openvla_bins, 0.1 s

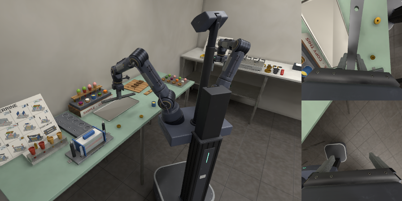R 595 -280 1650, -3 86 50, 96 -12 27, 110. L -249 -29 1457, -2 86 51, 53 44 -72, 28. Base. Camera 888, 3 -86 -50

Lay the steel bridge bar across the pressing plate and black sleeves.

128 128 128 128 128 128 255 128 128 128 128 128 128 0 126 130 129
